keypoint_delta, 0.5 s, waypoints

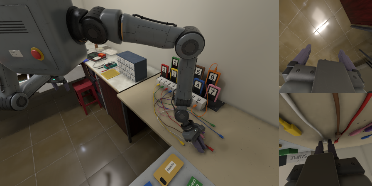R 289 653 343, 49 71 -51, 72 0 69, 18. L -662 587 840, 0 100 0, 98 0 -19, 94. Base. Camera 672, -3 62 78, 100 5 0

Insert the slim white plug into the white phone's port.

R502493500511503516486502490 L500500500
